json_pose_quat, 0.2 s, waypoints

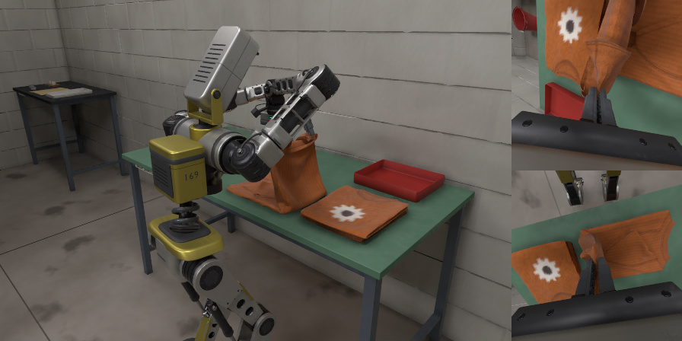R 334 8 1062, 0 -1 -100, -12 99 -1, 8. L 543 38 1061, 6 -43 -90, -10 90 -43, 3. Base. Camera -564 -1053 1506, 56 74 -36, 79 -61 -2
{"right": {"position": [0.334, 0.008, 1.062], "rotation": [0.001, 0.059, -0.998, 0.003], "gripper": 0.008}, "left": {"position": [0.543, 0.038, 1.061], "rotation": [0.017, -0.057, 0.974, -0.221], "gripper": 0.003}, "base": [0.000, 0.000, 0.000]}

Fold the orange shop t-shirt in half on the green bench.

{"right": {"position": [0.331, 0.033, 1.038], "rotation": [0.001, 0.059, -0.998, -0.003], "gripper": 0.007}, "left": {"position": [0.540, 0.063, 1.037], "rotation": [0.014, -0.058, 0.974, -0.218], "gripper": 0.002}}
